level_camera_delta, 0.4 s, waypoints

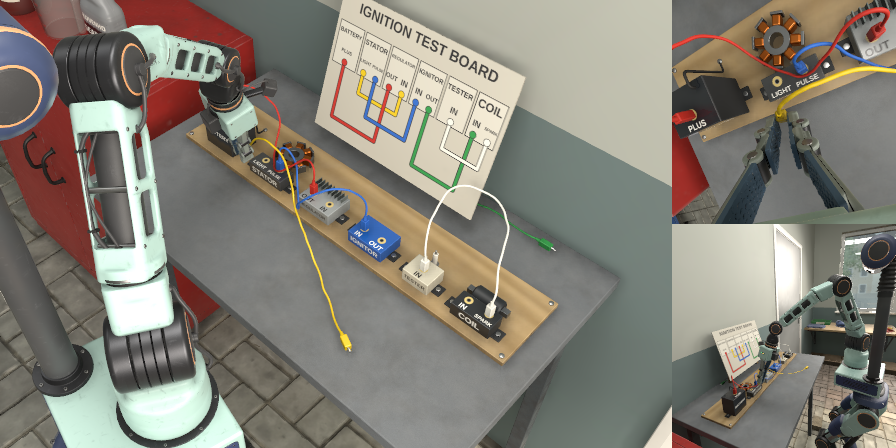R -182 1007 1122, 5 95 31, 60 21 -77, 12. Base. Camera 1123, 0 74 68, 100 0 0

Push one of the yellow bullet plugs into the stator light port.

R519511527503480471488
